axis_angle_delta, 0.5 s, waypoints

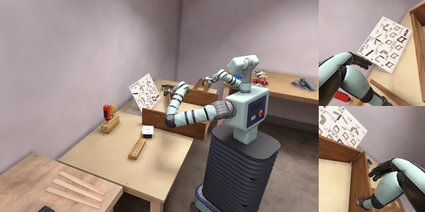R 539 -219 1013, 26 0 -97, 97 0 26, 48, tips 13 9 104, 18 70 106, 3 70 105. L 540 220 1012, 26 0 -97, -97 0 -26, 81, tips 13 11 103, 18 -89 104, 4 -90 105. Base. Camera -587 1317 1787, 66 -58 -47, -65 -76 4

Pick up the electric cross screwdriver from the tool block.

right position: 0.1 0.1 0.0; rotation: -0.11 0.97 -0.24 0.1; gripper: 4.8; thumb: 0.0 0.0 0.0; index: 0.0 0.0 0.0; middle: 0.0 0.0 0.0
left position: 0.1 0.1 -0.1; thumb: 0.0 0.0 0.0; index: 0.0 0.0 0.0; middle: 0.0 0.0 0.0
base: 3.9 9.9 -14.2
